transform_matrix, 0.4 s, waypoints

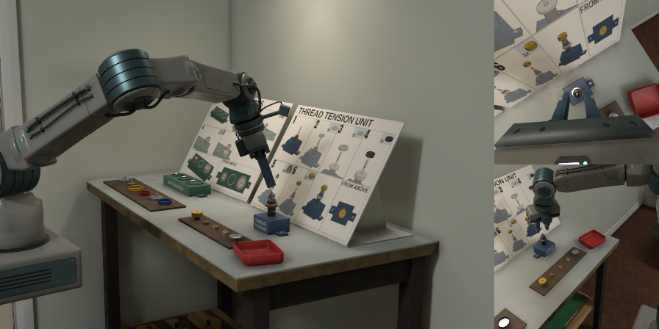R 601 -208 121, 30 -17 -94, -55 -84 -2, 27. Camera -390 -1490 469, 58 80 -19, 81 -59 0
matrix: 0.784 -0.546 0.296 0.601 -0.517 -0.838 -0.174 -0.208 0.343 -0.017 -0.939 0.121; gripper: 0.027

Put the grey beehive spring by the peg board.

matrix: 0.783 -0.546 0.297 0.606 -0.518 -0.838 -0.175 -0.211 0.344 -0.017 -0.939 0.087
